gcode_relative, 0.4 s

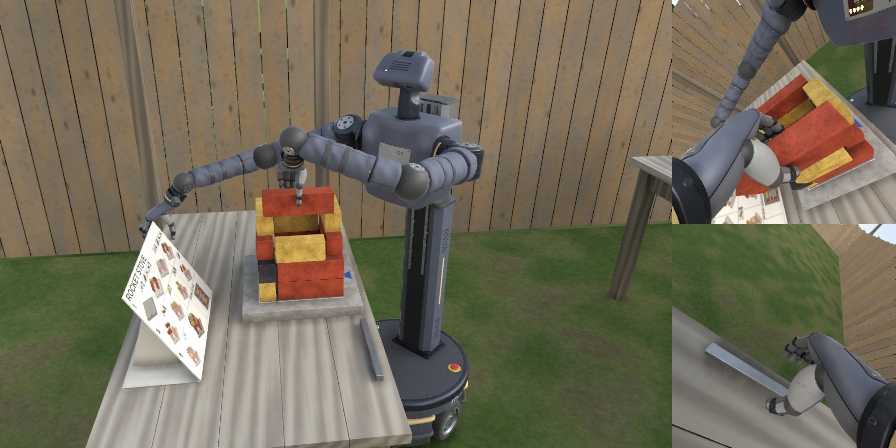R 630 -622 87, -1 0 -100, 78 -62 -1, 68, tips 15 5 124, 21 88 125, 4 89 125, -12 89 122, -28 91 109. L 495 -47 365, 0 0 -100, 63 78 0, 44, tips 15 -16 125, 21 -75 126, 4 -75 126, -13 -74 122, -27 -74 109. Base. Camera 1464 1002 951, -66 -62 -43, -68 73 0

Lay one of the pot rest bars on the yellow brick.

T1 G91 G1 X1.5 Y-1.0 Z-5.6 A0.1 B-0.1 C-0.5 S69.0
T2 G91 G1 X0.0 Y0.0 Z0.0 A0.0 B0.0 C0.0 S29.3
